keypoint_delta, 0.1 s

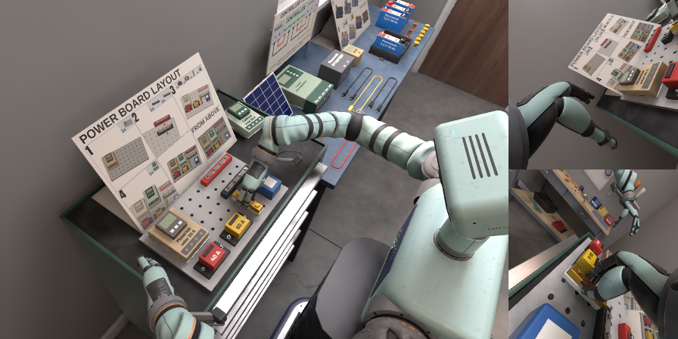R 59 772 506, -10 98 -14, -54 -17 -82, 10, tips 13 28 104, 17 51 105, 3 51 105. L -135 693 249, -30 91 30, 46 41 -79, 77, tips 13 6 105, 18 -84 106, 3 -84 106. Base. Camera 830, 8 78 62, 100 -10 0

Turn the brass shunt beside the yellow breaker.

R500501498494498497506502513t501509497i500494498m500497499 L500500500498498503502502496t500500500m500500500 B500500500
